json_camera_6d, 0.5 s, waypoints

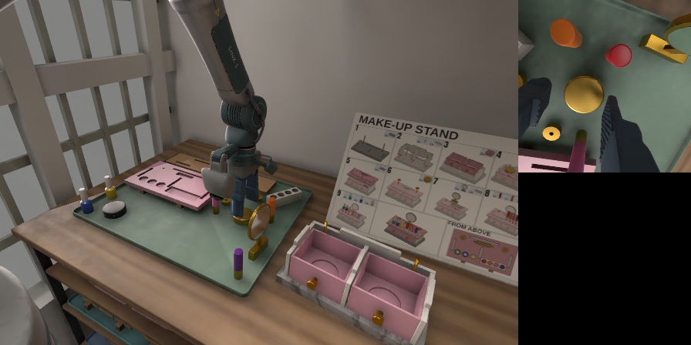R -52 94 711, -8 90 42, -46 34 -82, 64. Base. Camera 483, 4 -87 -49
{"arm": {"position": [-0.052, 0.094, 0.711], "rotation": [0.887, 0.258, -0.383, -0.455, 0.344, -0.821], "gripper": 0.064}, "base": [0.000, 0.000, 0.000]}

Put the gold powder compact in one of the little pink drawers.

{"arm": {"position": [-0.053, 0.114, 0.722], "rotation": [0.887, 0.258, -0.383, -0.455, 0.343, -0.821], "gripper": 0.064}, "base": [0.000, 0.000, 0.000]}
